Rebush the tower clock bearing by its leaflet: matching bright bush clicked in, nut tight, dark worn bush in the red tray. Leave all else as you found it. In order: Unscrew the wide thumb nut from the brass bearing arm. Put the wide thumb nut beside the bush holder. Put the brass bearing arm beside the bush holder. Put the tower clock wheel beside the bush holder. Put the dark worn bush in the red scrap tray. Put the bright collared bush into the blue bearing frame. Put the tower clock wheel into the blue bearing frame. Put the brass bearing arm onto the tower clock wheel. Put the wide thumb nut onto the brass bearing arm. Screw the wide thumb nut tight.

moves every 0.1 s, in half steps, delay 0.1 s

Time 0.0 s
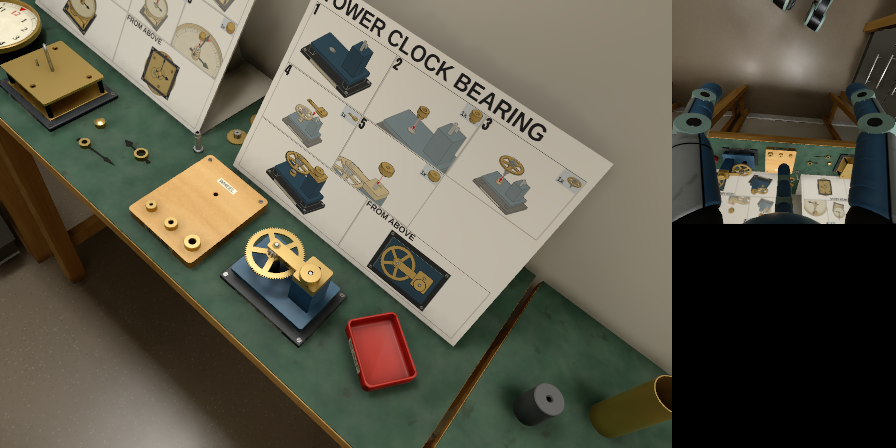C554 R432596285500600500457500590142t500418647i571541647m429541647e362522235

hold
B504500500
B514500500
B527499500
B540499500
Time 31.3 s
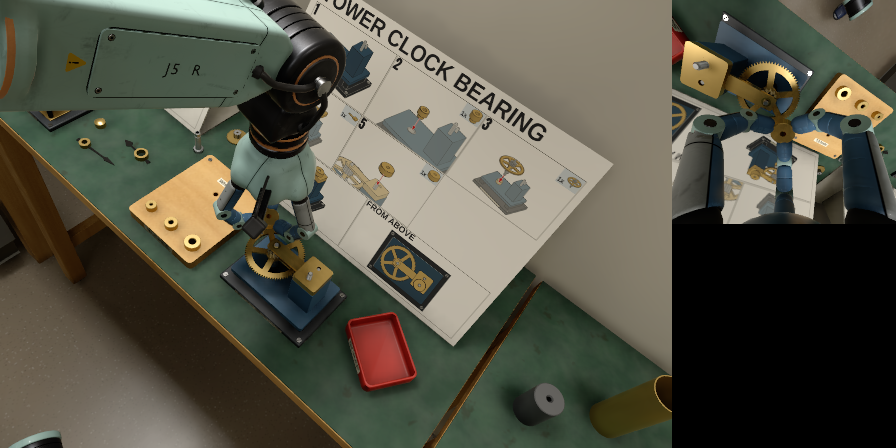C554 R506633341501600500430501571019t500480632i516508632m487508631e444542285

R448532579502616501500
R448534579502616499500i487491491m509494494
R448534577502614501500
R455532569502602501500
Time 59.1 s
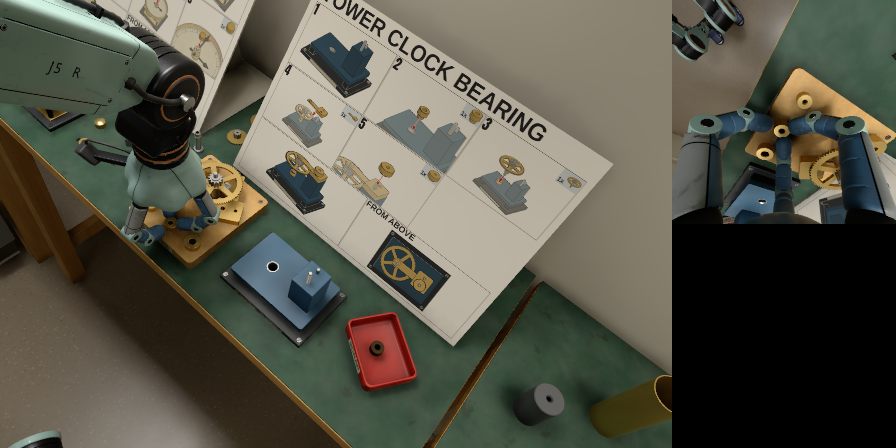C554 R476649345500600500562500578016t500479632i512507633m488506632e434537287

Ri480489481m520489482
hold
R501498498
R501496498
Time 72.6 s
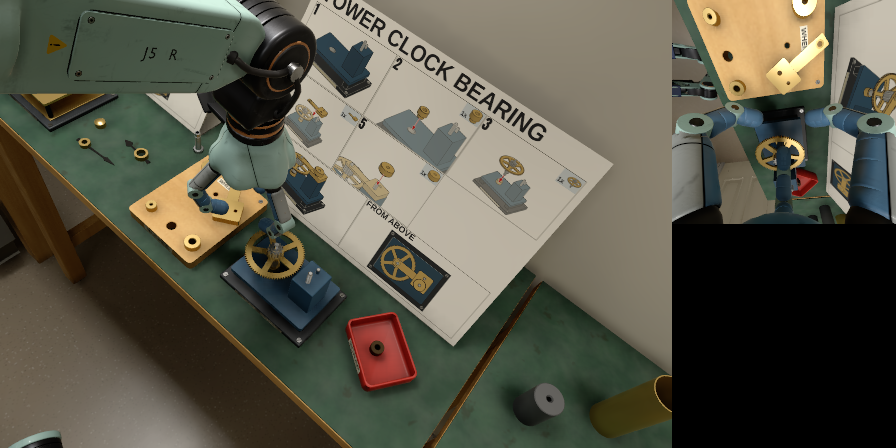C554 R501634345501600500600499509051t500466634i529517634m471516634e442542287

R473528538502598501500
R477532531500582500500
R484534521500558500500
R490528514500536500500
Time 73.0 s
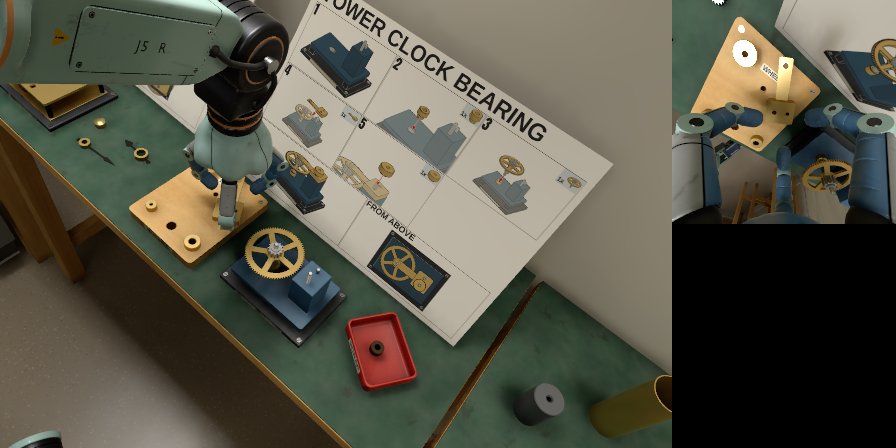C554 R495641352500600500583500445051t500466634i529517634m471516634e441544291

R494516507500518500500
R498506501
R501502498
hold
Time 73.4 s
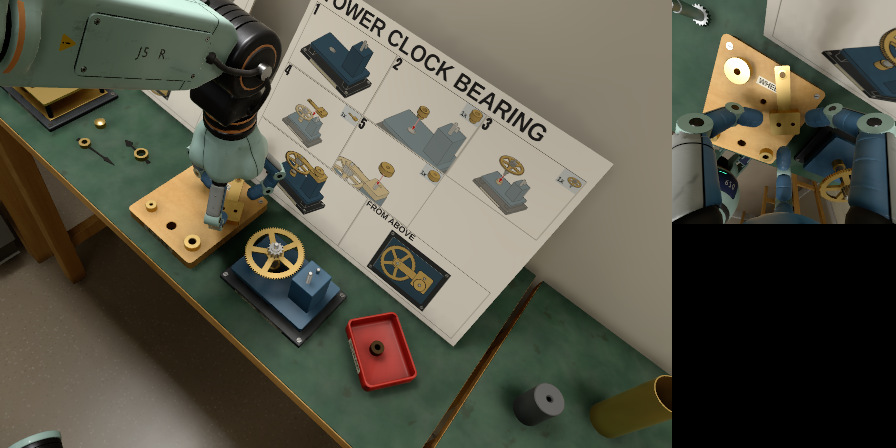C554 R494644353500600500576499435051t500466634i529517634m471516634e442546293

hold
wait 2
R502506501502494501500
R504512501502490501500
R502518501500492500500
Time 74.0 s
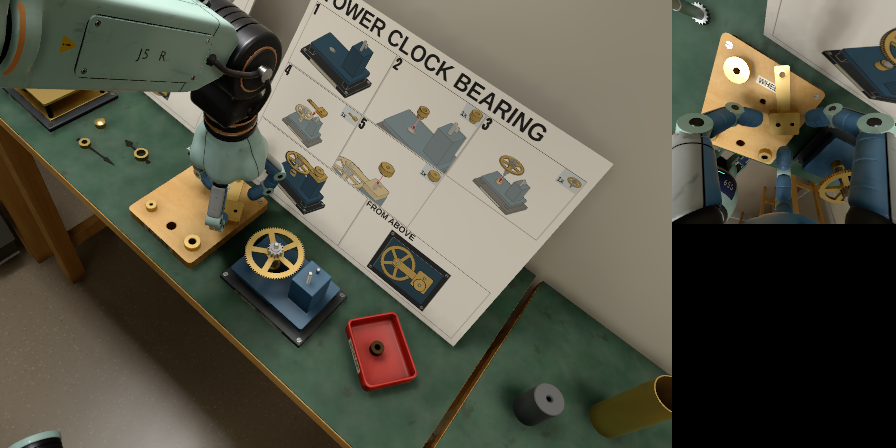C554 R494644353500600500577500437051t500466634i529517634m471516634e442546293

R500520500
R500518500
R500510500
R500504500
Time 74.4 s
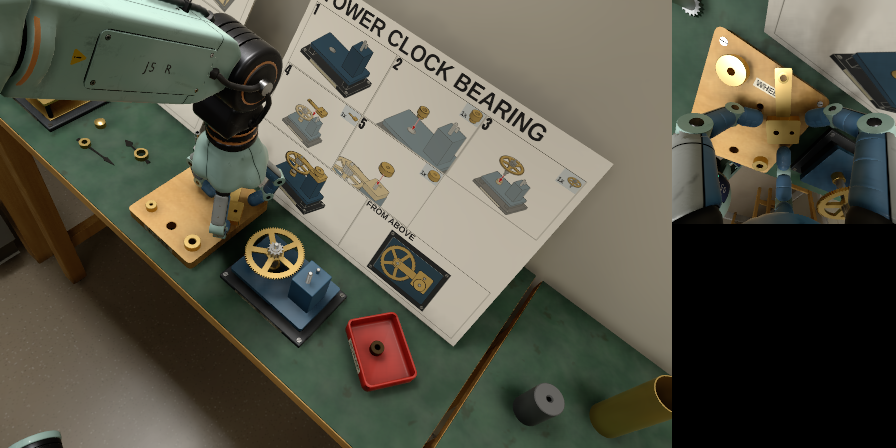C554 R495648353500600500580500440051t500466634i529517634m471516634e443547294

hold
hold
R500504500t500506498i496498498m505498498
R500506500
R500506500m504498499
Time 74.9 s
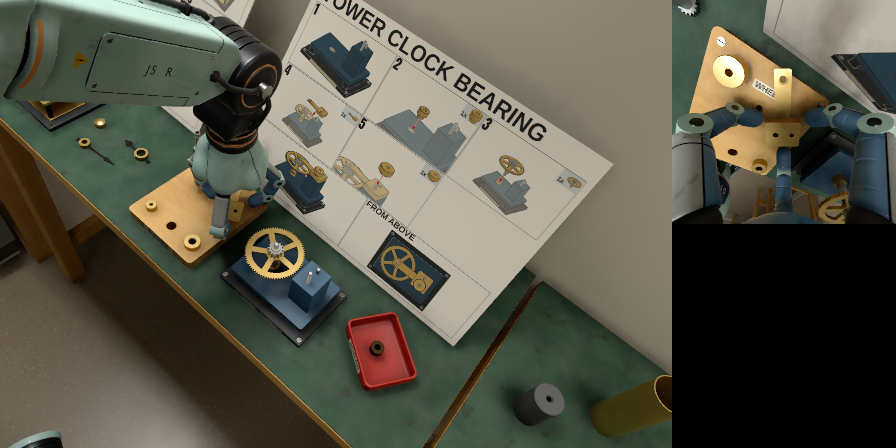C554 R495649353500600501580500440049t500468634i528516634m472516634e443547294

R500504500t500497501i495497500m505497500
Rm500499500
Rt500499501i498499499m502498499
Rt500504499i493496496m507496496
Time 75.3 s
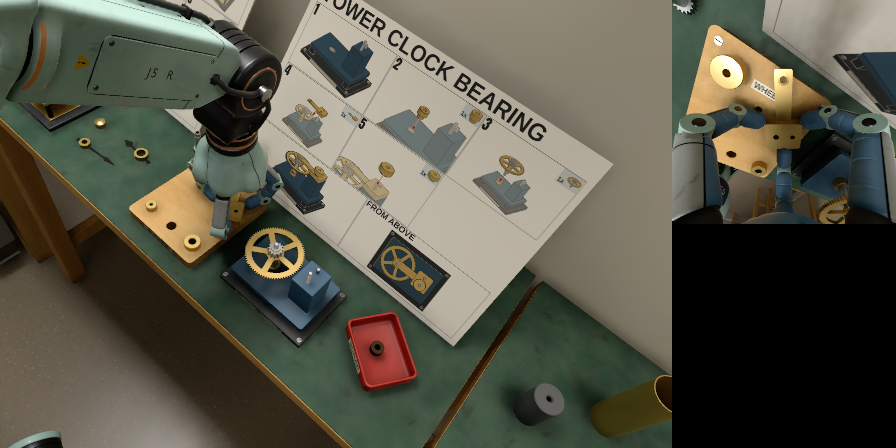C554 R495650353500600500580500439042t500469633i524514633m475514633e443548294

Rt500509496i489494493m512494493
Rt500509496i489493493m512494493
Rt500507497i492495495m509495495
Rt500505498i494496496m506496497
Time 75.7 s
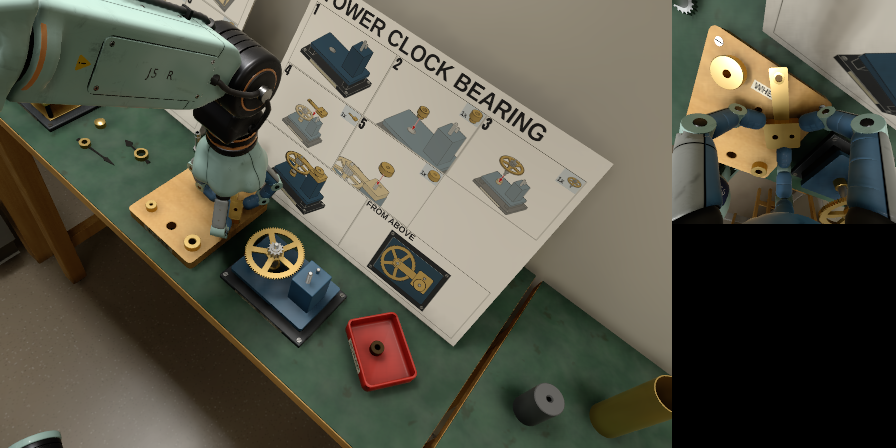C554 R495650353500600501580500439039t500470633i523513632m478513631e443548294

hold
hold
R500494500498500501500
R501486498
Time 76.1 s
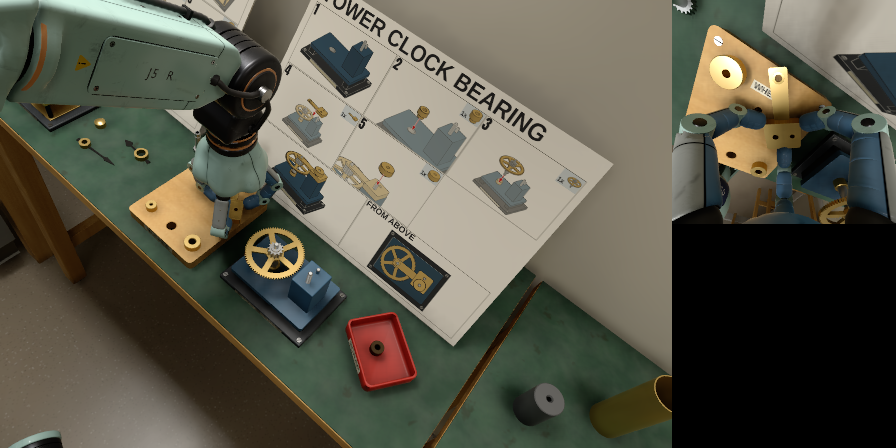C554 R495650353500600501580500439039t500470633i523513632m478513631e443548294

R506468493500494500500
R515450483500484500500
R530438467500472500500t500506498i493495497m506495497
R544434452500460500500t500507497i491495495m508494496
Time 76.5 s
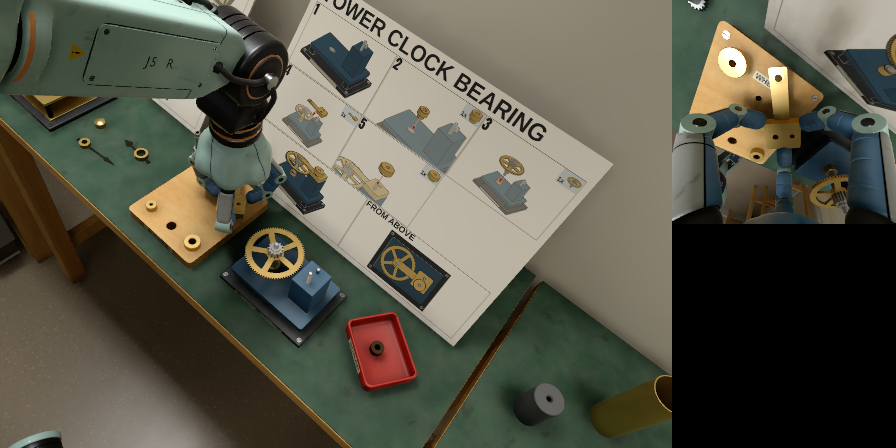C554 R496644352500600500583500444039t500470633i523513632m478513631e443546293

R553442440500448500500t500508496i490494494m509494495
R560452431500440500500
R562466430500438500500m509494495
R560476429498440499500
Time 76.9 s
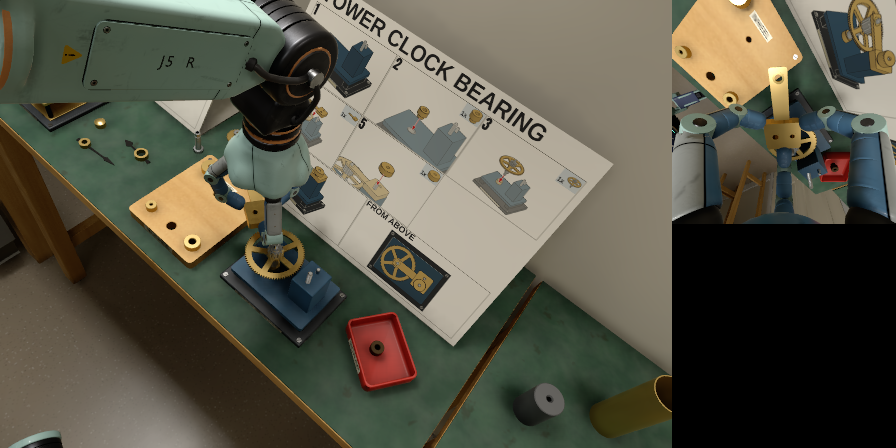C554 R507631339500600500598500478039t500470633i523513632m478513631e444542285

R556484437498444499500
R548492447500452500500
R533500461500466500500
R519504474498478499500
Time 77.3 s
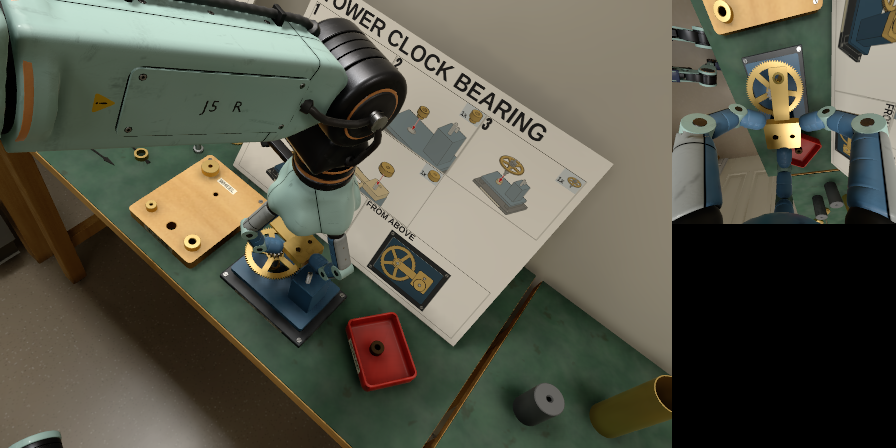C554 R520627325500600500598500519039t500470633i523513632m478513631e448543280

R509502490
hold
R500500500500500500500
hold
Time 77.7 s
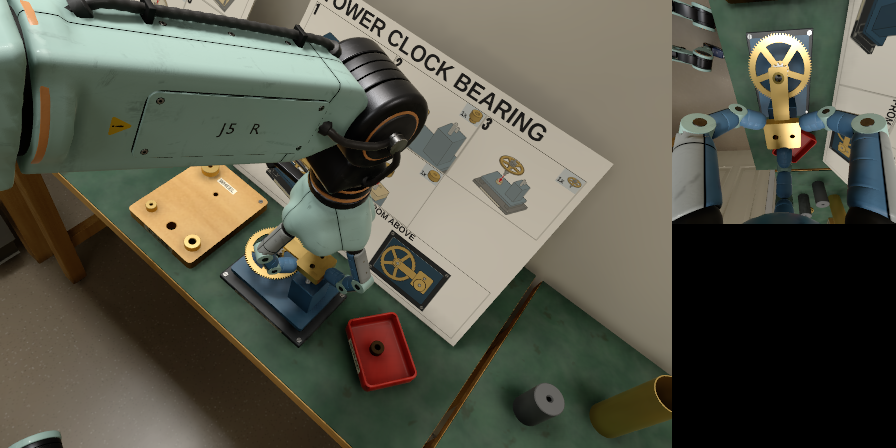C554 R522628322500600499596500529039t500470633i523513632m478513631e449544280

hold
R500500500
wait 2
R500500500
hold
R501502498501502498500
R501506498
R500508500
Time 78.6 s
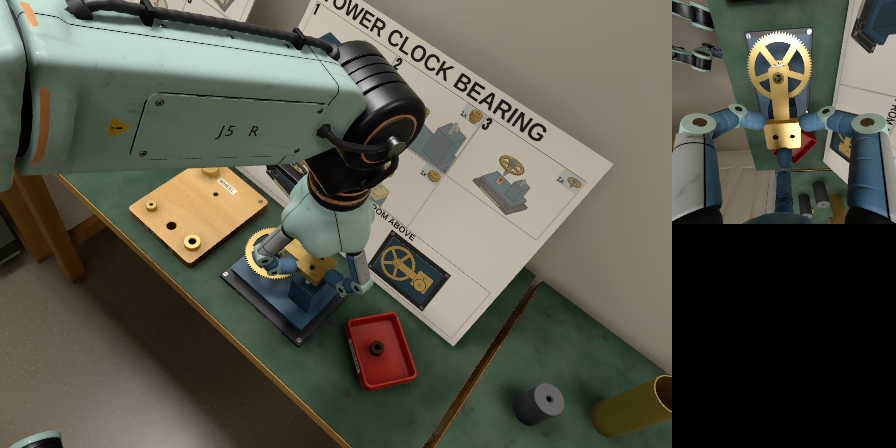C554 R522629322501600500596500528039t500470633i523513632m478513631e449544279

R500510500
R500510500t500508496i490493494m508493495
R500510500
R500510500
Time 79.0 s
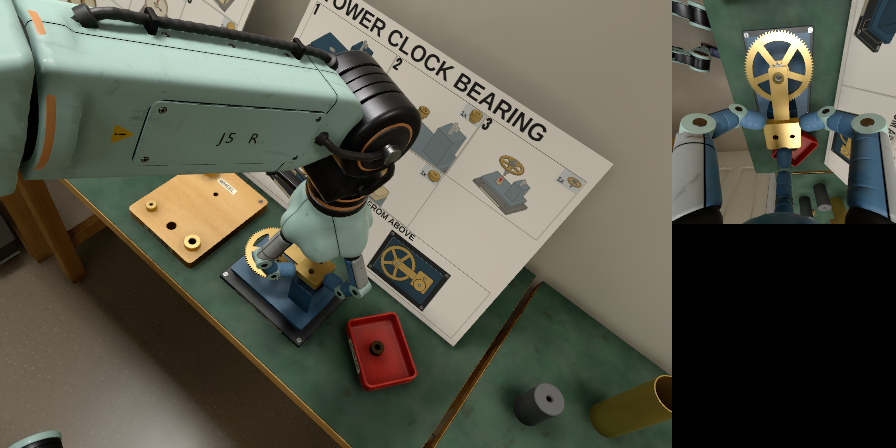C554 R522631322501600500596499528039t500470633i523513632m478513631e450544280

R500510500
R500508500
R500508500
R500510500
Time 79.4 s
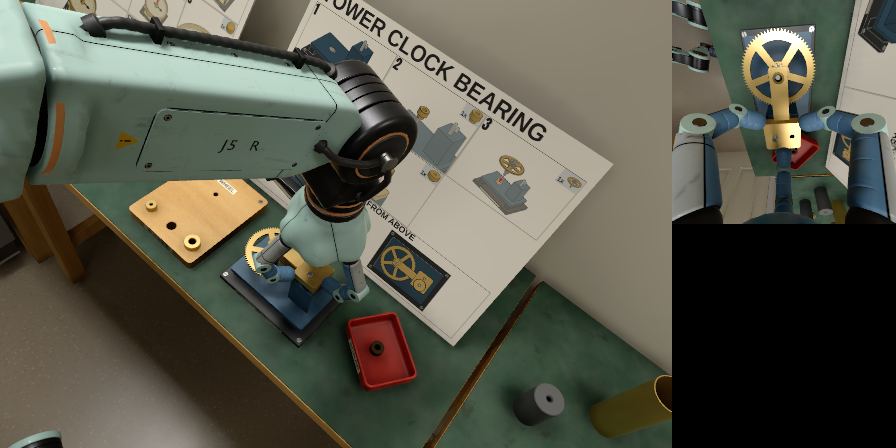C554 R522633322501600500596499528039t500470632i523513632m478513631e450544280

R500510500
R500506500
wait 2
Rt500504498i495496498m504496498
Rt500500501i499500500m501500500
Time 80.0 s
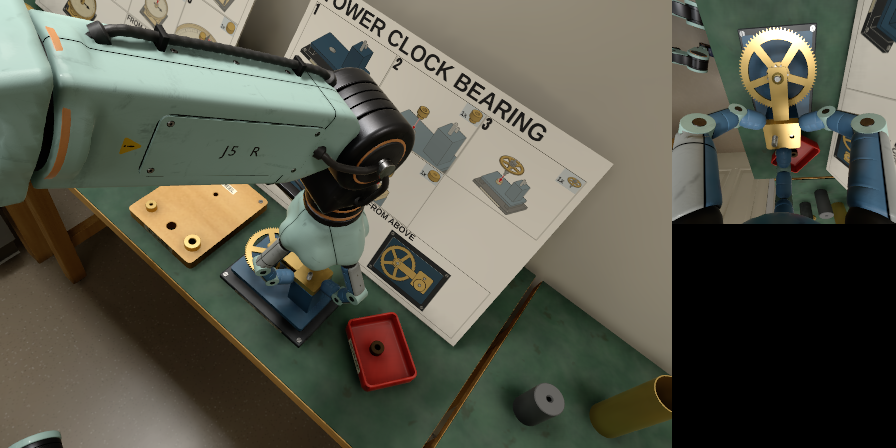C554 R522635322501600500596499528039t500470632i523513632m478513631e451545280

R500500500t500498500i502501500m498501500
Rt500496501i504502500m497502500
R500496500
R500492500i502501500
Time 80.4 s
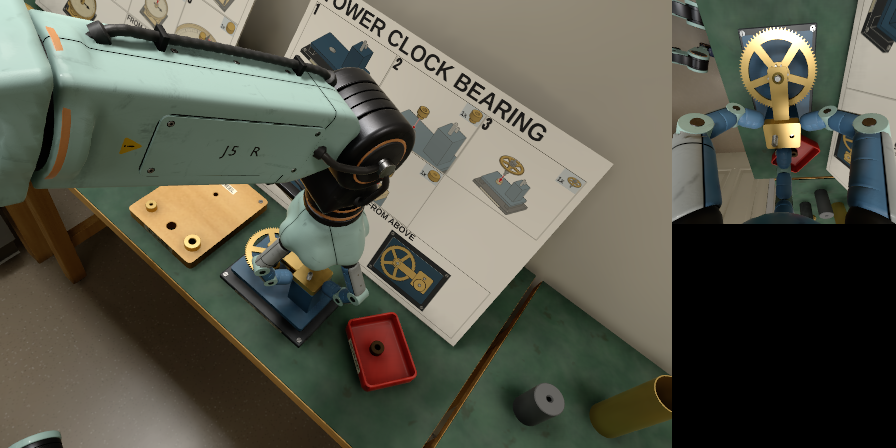C554 R522635322501600500596500528043t500467633i525514632m476514632e451545280

R500484500t500501500i502501501m498501501
R498478501500498500500m498501501
R493480511500494500500i501501501m498501501
R486486521500490500500t500501500
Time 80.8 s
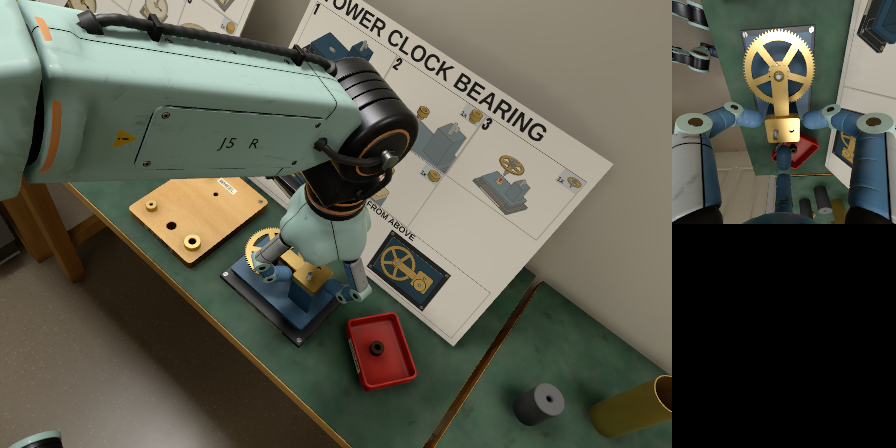C554 R522631322501600500596499529048t500466633i527515632m473515632e450544280

R470498542499480502500
R455506558499470502500
R442516576500462500500
R435524586502458501500
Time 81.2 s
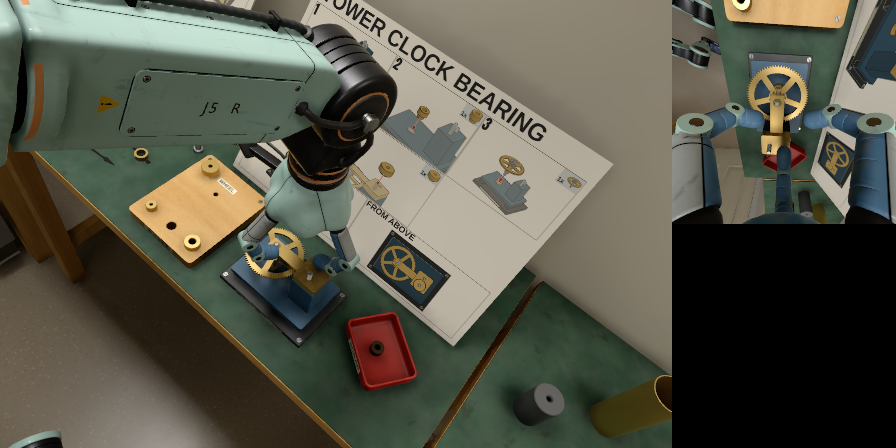C554 R516630330500600499591500542048t500467633i528516633m472516633e447544283

R435530588502456501500
R435532588500456500500
R435532588500456500500
R435532588502456501500
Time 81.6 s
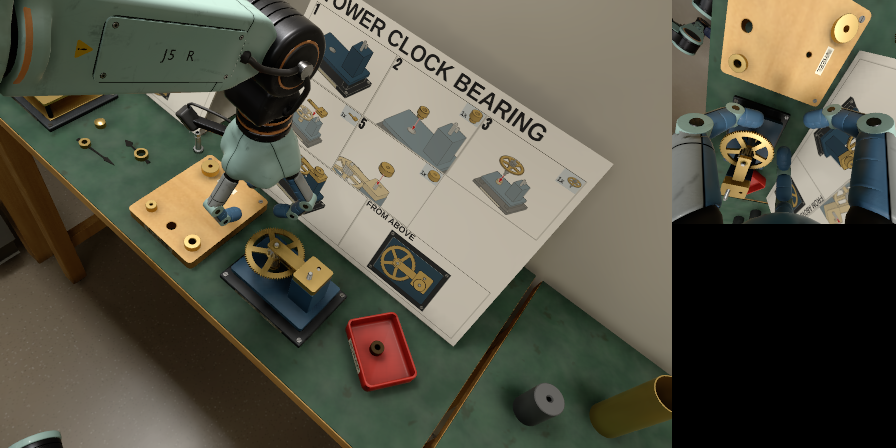C554 R502636349500600499572500569048t500467633i528516633m472516633e444545291

R439528579502460501500
R449524567500466500500
R464514548500476500500
R478506529502486501500
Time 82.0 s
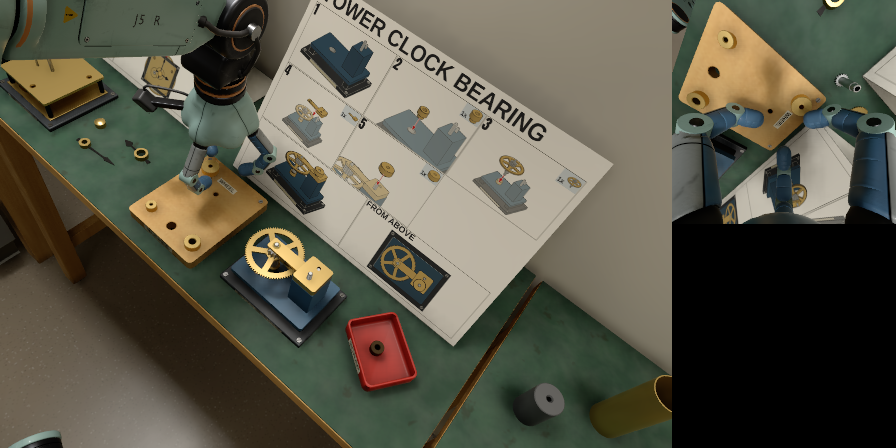C554 R489643366501600499548500588048t500467633i528516633m472516633e441550300

R491500512502494501500
hold
hold
hold
hold
